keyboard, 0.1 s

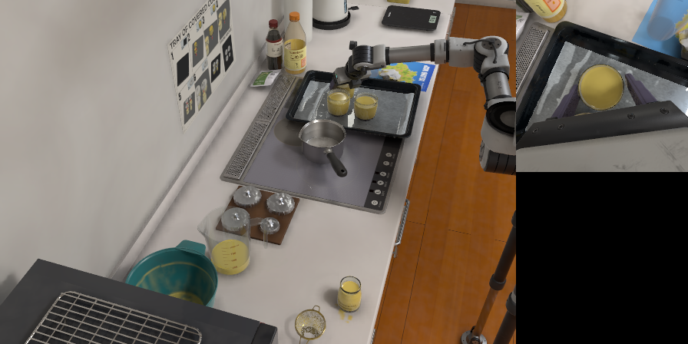R 234 1137 1668, -16 81 57, 96 -1 28, 80. Base. Camera 1196, -4 67 74, 100 6 0

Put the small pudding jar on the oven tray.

> a1 r15 s2
